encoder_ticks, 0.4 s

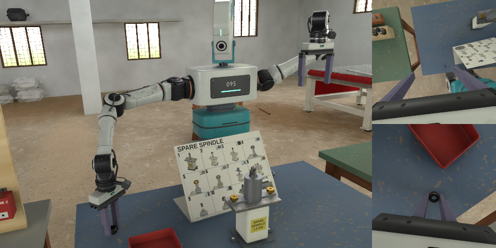R joints 80 75 -111 65 -78 62 -52, 401 -610 31, -1 0 -100, 64 -77 -1, 31. L joints 144 58 -103 103 -53 115 -130, 342 300 478, 0 0 -100, 0 -100 0, 128. Torso joints 391. Base. Camera 1352 -633 689, -91 31 -29, 33 94 -4
2956,2896,787,2785,1155,2749,1454,31,3687,2712,878,3225,1440,3359,572,128,391,0,0,2048

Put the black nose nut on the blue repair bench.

2924,2878,784,2762,1171,2715,1457,0,3687,2710,877,3224,1441,3359,572,128,390,0,0,2048
